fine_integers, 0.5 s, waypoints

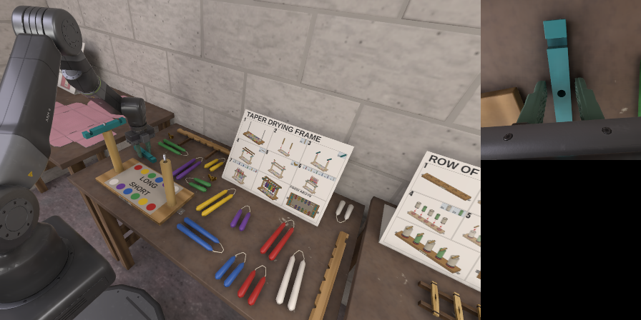R 571 282 16, -1 0 -100, 99 -11 -1, 34. Base. Camera 88 -502 649, 69 39 -61, 55 -83 8
57123,28245,1572,-23330,-20969,42,3383,0,0,0

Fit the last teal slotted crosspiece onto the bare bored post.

57128,28245,1593,-23330,-20969,41,0,-9,3,-3
